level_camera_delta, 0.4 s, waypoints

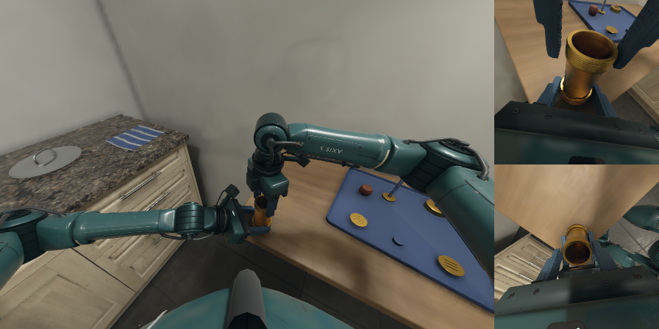R 44 359 280, -1 100 -1, 43 -1 -90, 59. L 40 434 276, 81 50 31, 36 0 -93, 57. Base. Camera 453, 0 63 78, 100 0 0

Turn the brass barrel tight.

R501500499500395501500 L500500500500500500490 B500500500
